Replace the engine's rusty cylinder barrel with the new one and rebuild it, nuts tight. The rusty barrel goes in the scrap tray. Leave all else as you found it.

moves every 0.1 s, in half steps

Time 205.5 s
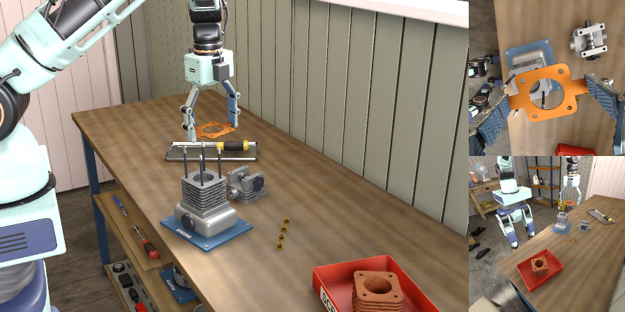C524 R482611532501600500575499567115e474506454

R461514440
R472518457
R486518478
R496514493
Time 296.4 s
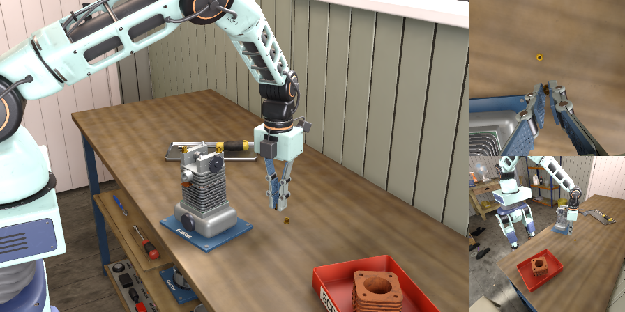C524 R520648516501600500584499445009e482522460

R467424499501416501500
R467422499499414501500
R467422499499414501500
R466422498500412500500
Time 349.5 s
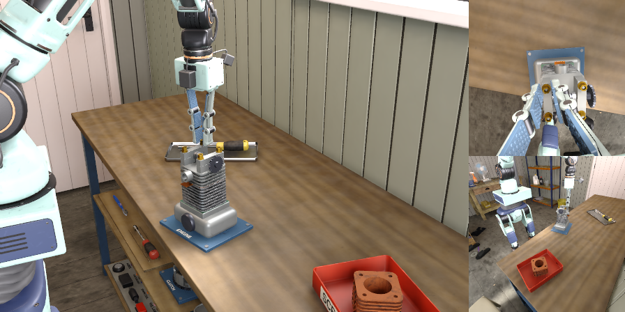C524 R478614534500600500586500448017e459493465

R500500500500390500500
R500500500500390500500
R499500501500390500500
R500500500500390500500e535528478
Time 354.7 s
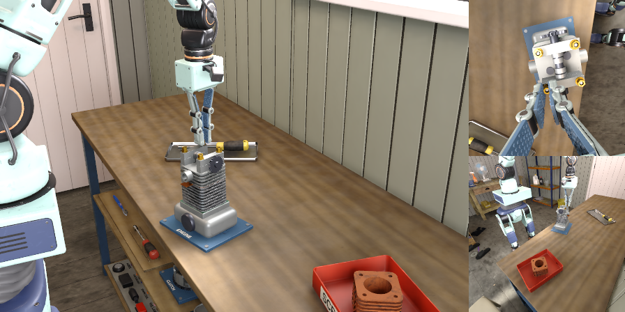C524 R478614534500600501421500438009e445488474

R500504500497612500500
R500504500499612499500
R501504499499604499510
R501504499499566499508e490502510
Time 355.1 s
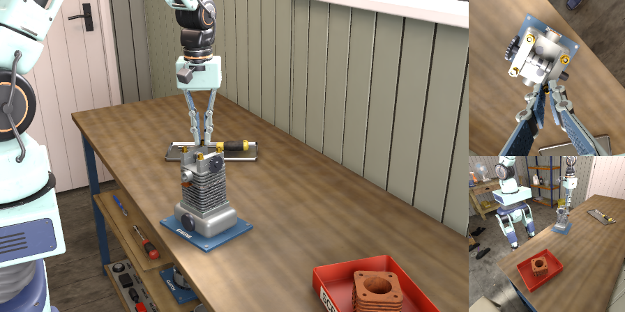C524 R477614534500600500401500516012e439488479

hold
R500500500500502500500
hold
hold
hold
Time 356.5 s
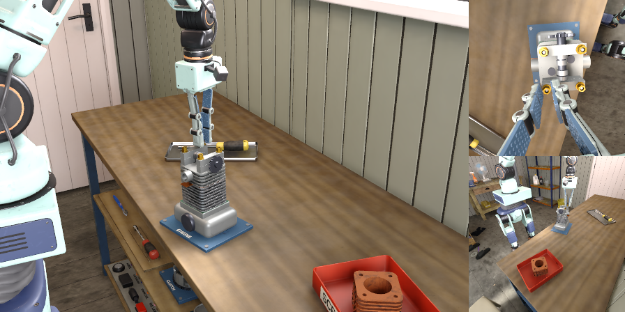C524 R477615534500600500448500414017e446489474

R501500499500390500500
R500500500500388500500
R499500501500390500500
R500500500500390500500e532512475
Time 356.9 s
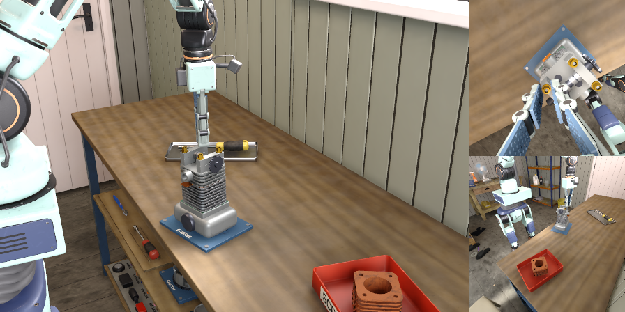C524 R477615534500600500529499404017e453491470

R500500500501388501500
R501500499501388501500
R500500500500390500500
R499500501500390500500
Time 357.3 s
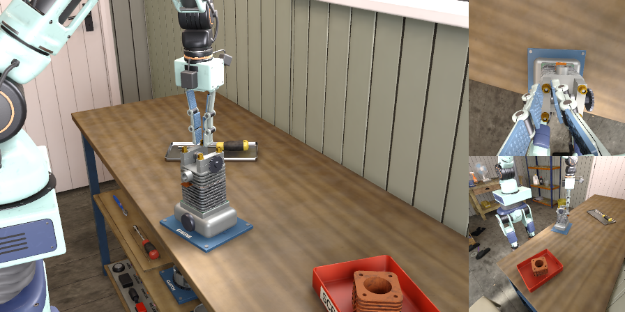C524 R477615534500600500591500458017e460494465

R500500500501390499500e534520477
R500500500503390500500
R500500500500390500500
R500500500500388500500
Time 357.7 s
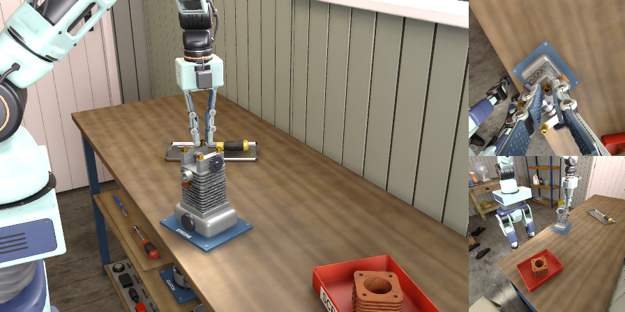C524 R477615534500600500592500539017e467499460

R500500500500390500500
R501500499500388500500e534532480
R500500500500388500500
R500500500500390500500
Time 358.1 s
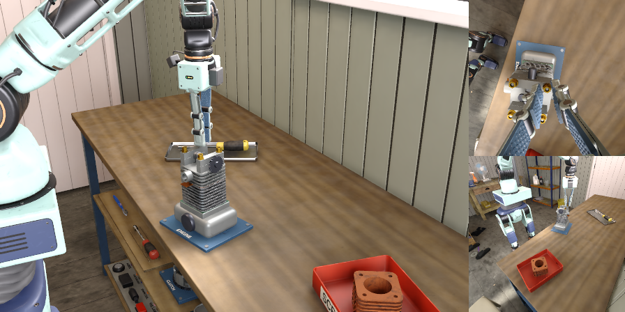C524 R478615534500600500533501594017e473505456

R500500500501390499500
R500502500503390500500e529536481
R500502500501388501500
R500500500500388500500
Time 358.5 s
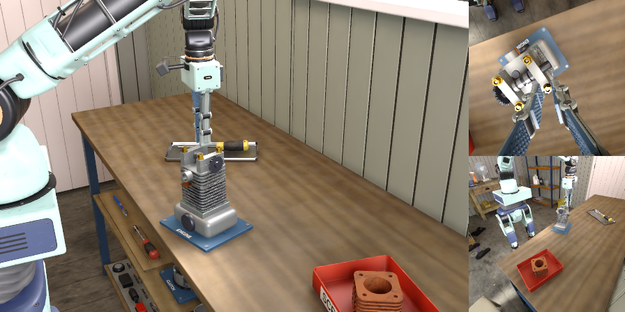C524 R478615534499600500452500587017e479512452

R499500501501390499500e521534490
R499500499501390499500
R501500499500398500500
R500500500500436500500
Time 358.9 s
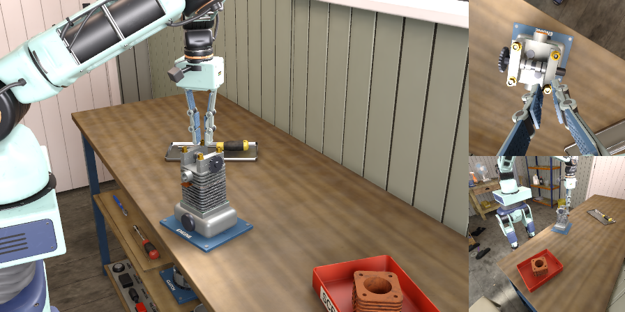C524 R478615534500600500404500529017e483519450

R500500500500476500500
R499500499500496500500
R500500500500500500483
hold
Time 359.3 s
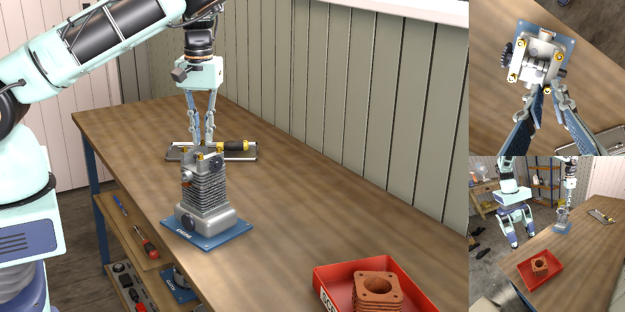C524 R477615534500600500403500525012e484519450

hold
hold
hold
hold
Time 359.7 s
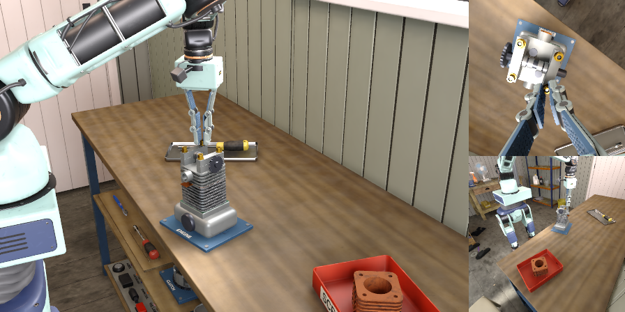C524 R477615534500600500403500525009e484519450

R500500500500508500500
R500500500500546500500e496492501
R500500500500586500500
R500500500500602500500
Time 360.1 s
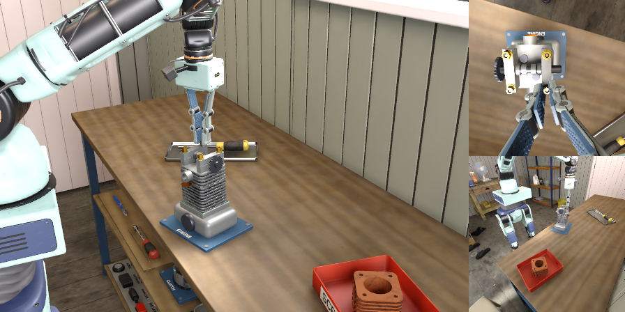C524 R477615534500600500423500563009e482517451

R501500499499606501500e482470510
R501502499497606500500
R501502499497606500500
R501502499497606500500e478472514
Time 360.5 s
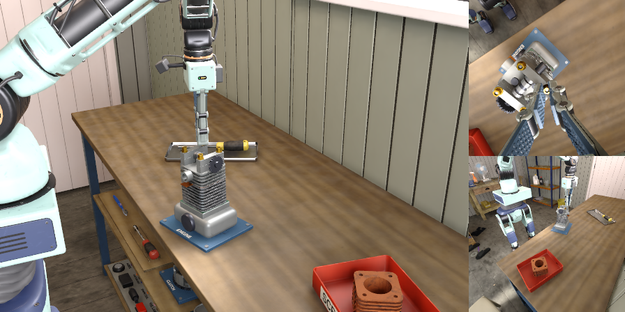C524 R477615534500600500491500600009e478510453

R501502499497606500500
R501502499497606500500
R501502499499606499500e473472516
R501502499499608499500
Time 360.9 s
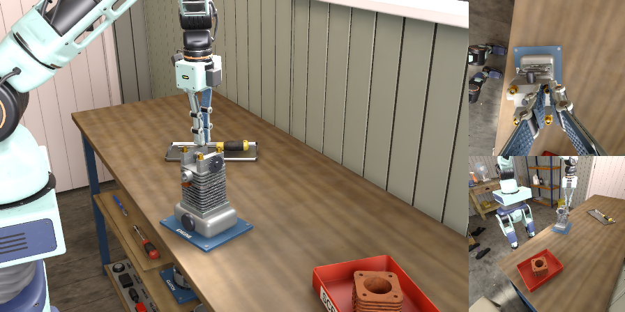C524 R477615534500600501566500575009e472504456

R501502499499606501500
R501502499499606501500
R500502497497608500500
R500502497497606500500e472478520
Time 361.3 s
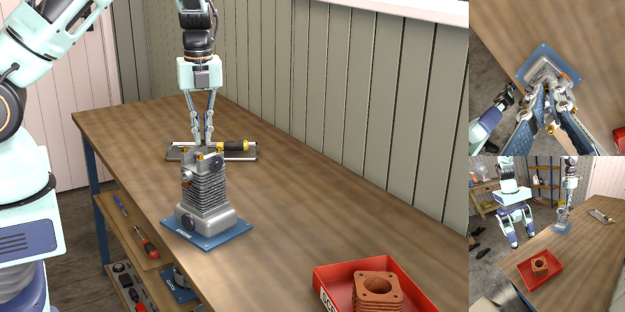C524 R477615534500600501600500505009e465498461

R500502497497606500500
R500502497499606501500
R500502497499608501500
R500502497499606501500
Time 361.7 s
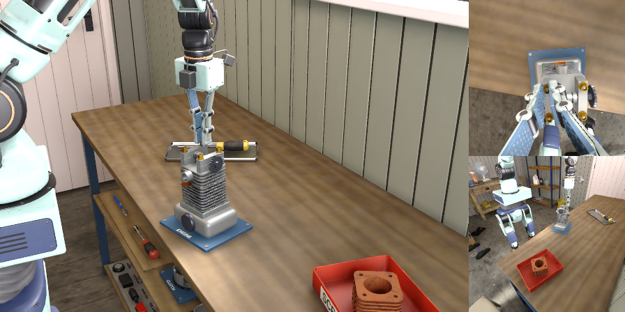C524 R478615534500600501573501432009e459493465

R500502497497606500500e475488520
R500502497497606500500
R500502497499606501500
R500502497499606501500
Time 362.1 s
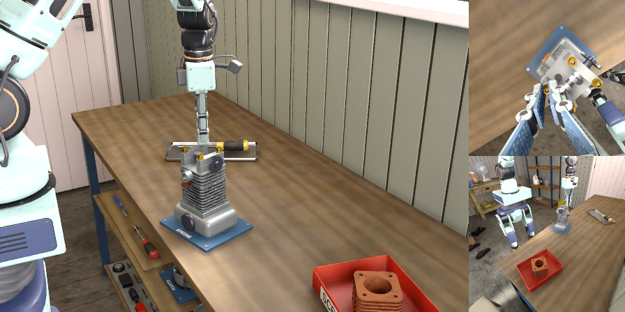C524 R478615534500600501502501400009e453491469

R499504499499606501500
R499504499497606500500
R499504499497606500500e476496519
R499504499497606500500
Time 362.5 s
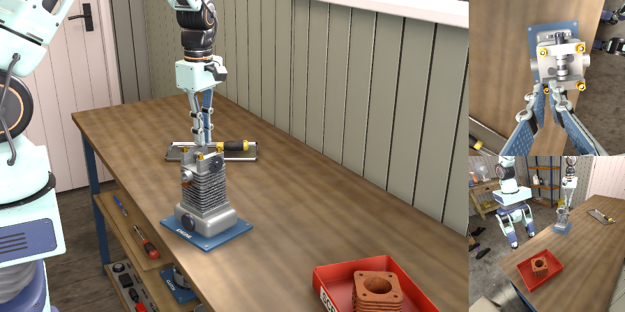C524 R478615534500600500429500429009e447489473

R499504499500606500500
R500504500500606500500
R500504500499606501500
R500504500497606500500
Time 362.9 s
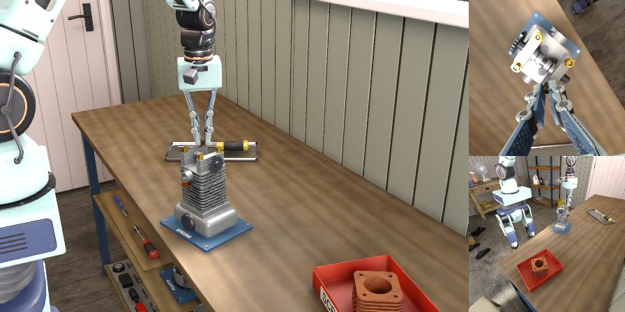C524 R477615534500600501400500501009e441488477

R501504499497600500500
R501504499499562499500e478500520
R501504499500524500500
hold
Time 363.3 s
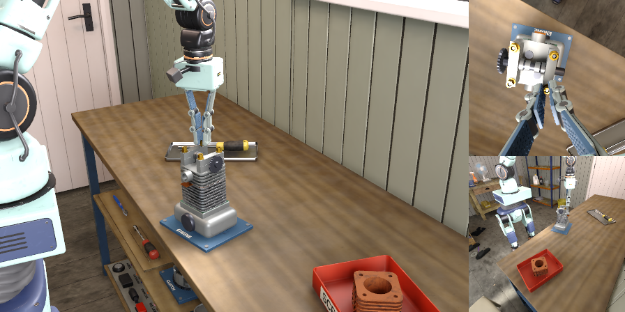C524 R477615534500600500408500538009e437488481

hold
R503504500499500499510
R503504500499500499509
hold
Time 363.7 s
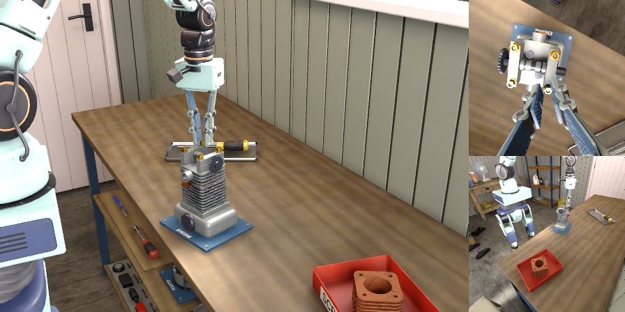C524 R478615534500600500408500538018e437488481

hold
R497498500
R497494500
R500488500500498500504e489496500
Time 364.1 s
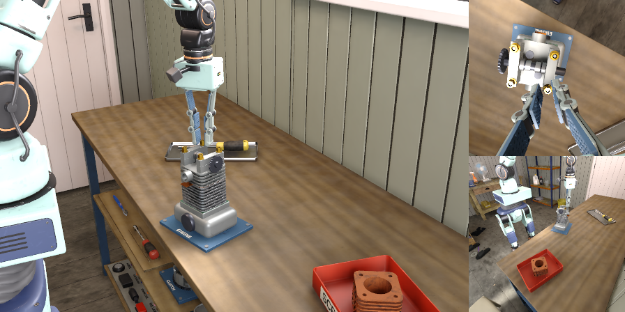C524 R477614534500600500408500538018e436488481

R500476497500496500500
R497466494500492500516
R494462489500482500500
R491462483500472500528
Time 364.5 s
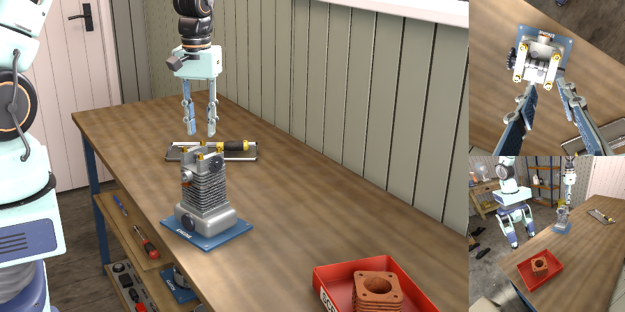C524 R477607532500600500404500529037e433485478

R488468475499462501500
R487472471500456500536
R487472471500452500500
R485472469499452501532
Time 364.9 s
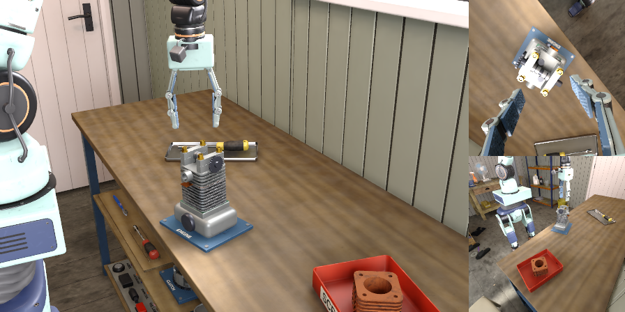C524 R474600526501600500400501495079e431480470

R487474471499452501500
R488474469500452500536
R487474468500452500500
R487474471500454500525
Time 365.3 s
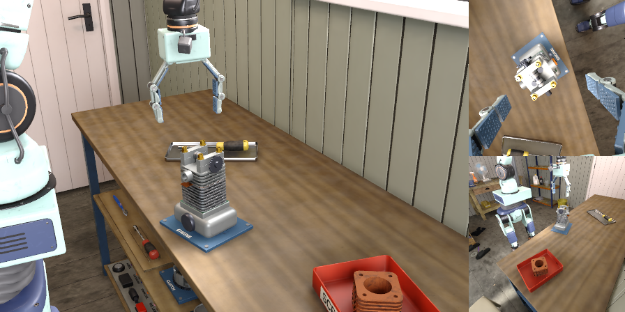C524 R471595519501600500408501460121e427476462

R488478475499458501500
R490482479499466501513
R493486485499476501500
R496492490500486500500
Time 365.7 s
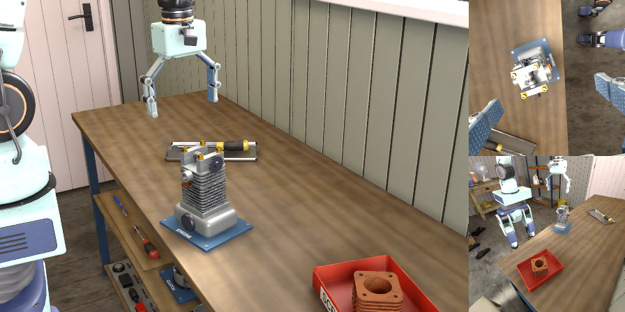C524 R469591515500600500420500440138e424473457

R499498496500494500500
hold
hold
hold
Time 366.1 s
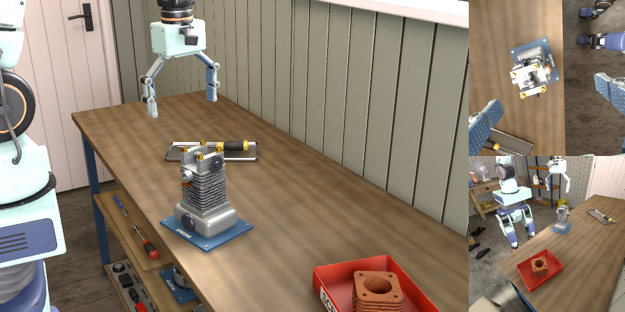C524 R469591514500600500421500439138e423473456

hold
hold
hold
hold
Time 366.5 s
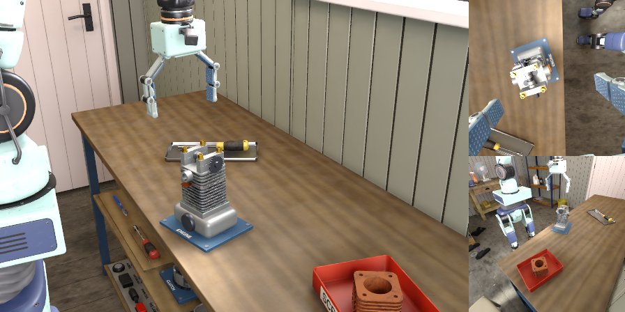C524 R469591514500600500421500439138e423473456

hold
hold
hold
hold
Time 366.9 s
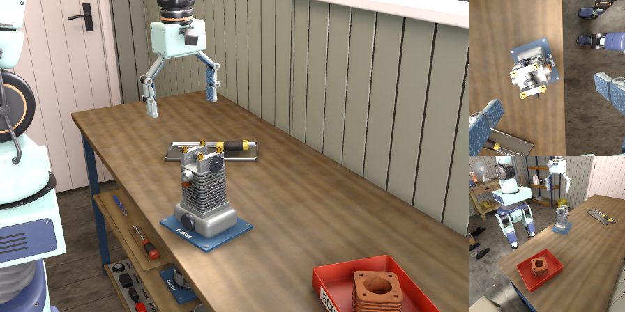C524 R469591514500600500421500439138e423473456

done
